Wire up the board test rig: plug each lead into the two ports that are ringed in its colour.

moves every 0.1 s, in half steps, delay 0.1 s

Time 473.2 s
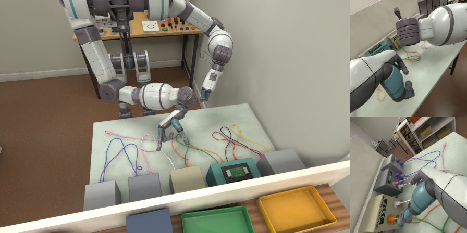C550 R505705378520542412406533494084t521486652i522626654m508555593e419701464 L548700454486599503522500597012t524465634i526418636m509446592e572665588

Lt501536519i496462516
Lt500537511i499468507
Lt498527501i500479499
Lt497514498
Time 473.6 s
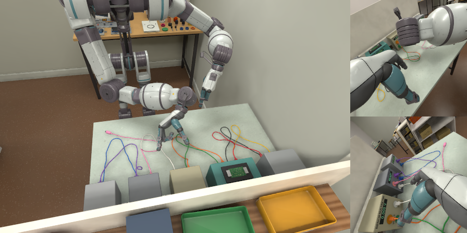C550 R505705378520542412406533494084t521486652i522626654m508555593e419701464 L548700454486599503522500597072t525504654i521377655m509446592e572665588

Lt497507498
hold
R492502504t500507502i500497501e489502496 L495502496502498501500t499494501i500503501
R472504513504494500500t500510502i500494501e458508486 L481502489506490507500t500490501i500506501
R450508520509488499500t500513501i500491501e424512476 L467504481510482514500t500488501i500509501
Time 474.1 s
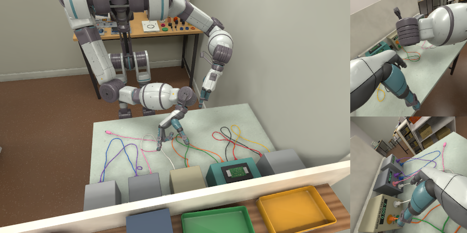C550 R504705378520542412406533494083t521487652i522626654m508555593e419701463 L547700454486599503522500598082t521513652i522373654m509446592e572665588

R437510521513482499500t500511500i500490500e405516479 L458502476512478519500t500490500i500510500
R432510522517478500500t500509499i500490499e412528512 L458504476512476524500t500490500i500510500
R433510524520476503500t500509500i500490500e425540551 L462504477512474526500t500489500i500510500
R435510525519476505500t500509500i500490498e439546573 L463506480512474526500t500489500i500510500
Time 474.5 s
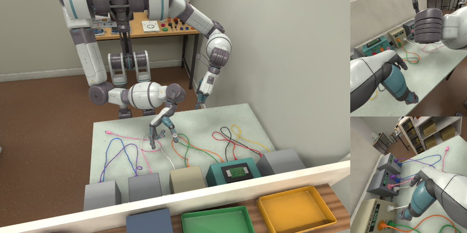C550 R494707382530549418407534487061t522502653i522613655m508555593e402705461 L539700449473596508509494599062t522498653i522386655m509446592e572669582

R436506523518476504500t500509497i500490493e437534560 L463504480510474525500t500488500i500511500
R434508522517476506500t501510490i501490487 L463506478507474526500t500489500i500511500
R433508520516476508500t502510485i503491483 L462506477505476526500t500490500i500511500
R435510520518474509500t502509483i503491487 L459506478503476527500t500491500i500511500
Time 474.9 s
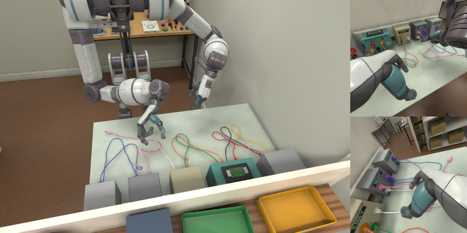C550 R481709388541560432409534475042t522514650i522598648m508555593e389712473 L531701445454589508492487599041t522484653i522399655m509446592e568676578

R437510521517474511500t501507488i502491493e416500501 L461506479501476526500t500491500i501511500
R438508522515474510500t500508494i501490498e418496497 L462506482500476528500t500491500i501511500
R437510521515474512500t500509498i500495500e418492497 L462506482498478527500t500491500i501505500
R437510521516474514500t500509500i500495500e420490498 L460506481497478526500t500492500i501505500
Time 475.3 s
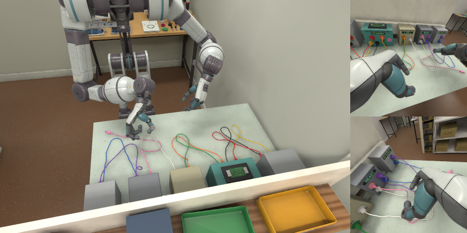C550 R468712393548570447413531463025t524525634i525587635m508555593e372712473 L522702441438578500479483596024t522474653i522412655m509446592e560685577

R438508522515474516500i500497500e421484494 L458506480495478526500t500497500i500503500
R438510522513472516500t500501500e421482494 L458508482495478526500t500501500i500501500
R438510522513472518500t501500500e419480493 L459508483493480525500t500494499i500507499m500500499
R438510522511472517500t500501500i500499500e422476492 L459508483491480524500t500498500i500501500m500500501
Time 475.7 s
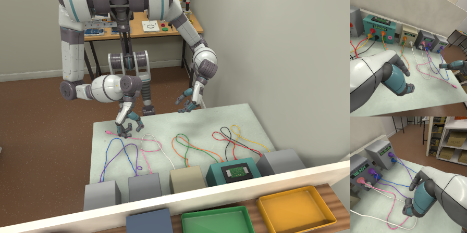C550 R456714398548580464418527450015t524534634i526582635m508555593e356709473 L514703436425565488468481593016t522468653i523417655m509446592e547694579

R440506523510472519500t500501499i500497499m500500499 L459506483489480524500t500494499i500506499m500500499
R440510523510472519500t500500499i500499500m501500500 L458508482490480520500t500501500i500498500m500500501
R440510523508472520500t500501500i500499500 L458504480493486514500
R440512523507470522500i500501500e419460493 L464504482495492509500
